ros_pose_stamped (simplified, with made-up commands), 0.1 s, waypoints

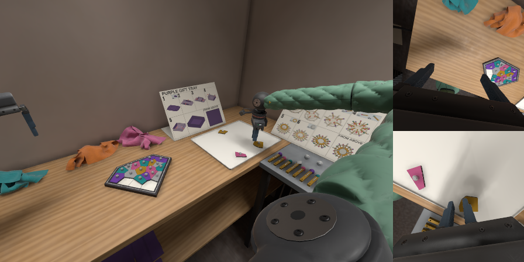R 419 -871 65, 0 1 -100, 56 -83 -1, 20. L 788 -10 295, 0 0 -100, 0 -100 0, 110. Base. Camera 120 -73 551, 59 -64 -49, -74 -68 0
right_pose: {position: {x: 0.4193, y: -0.8708, z: 0.0650}, orientation: {x: -0.957, y: -0.291, z: 0.000, w: 0.005}}
right_gripper: {position: 0.0205}
left_pose: {position: {x: 0.7877, y: -0.0099, z: 0.2949}, orientation: {x: -1.000, y: 0.000, z: 0.001, w: 0.001}}
left_gripper: {position: 0.1100}
base: {forward: 0.0000, left: 0.0000, turn_left: 0.000}

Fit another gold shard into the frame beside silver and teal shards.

right_pose: {position: {x: 0.4042, y: -0.9076, z: 0.0509}, orientation: {x: -0.920, y: -0.391, z: 0.000, w: 0.002}}
left_pose: {position: {x: 0.7880, y: -0.0092, z: 0.2948}, orientation: {x: -1.000, y: 0.000, z: 0.001, w: 0.001}}
base: {forward: 0.0003, left: -0.0003, turn_left: 0.000}
